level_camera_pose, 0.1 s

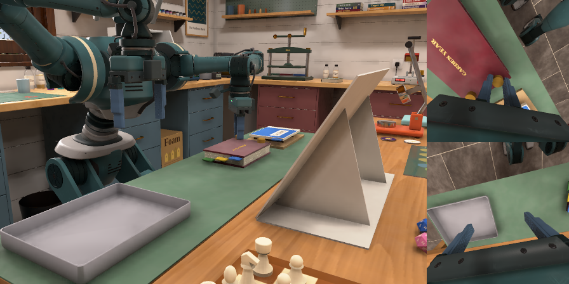R -145 122 714, 0 100 0, 51 0 86, 110. L 82 241 1100, 0 100 0, -18 0 98, 23. Base. Camera 291, 0 23 97, 100 -1 0
R464530428500600500551500586110 L521560525500600500482500598023 B500500500

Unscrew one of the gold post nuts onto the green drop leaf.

R464531428 L520560525501600500437501578015
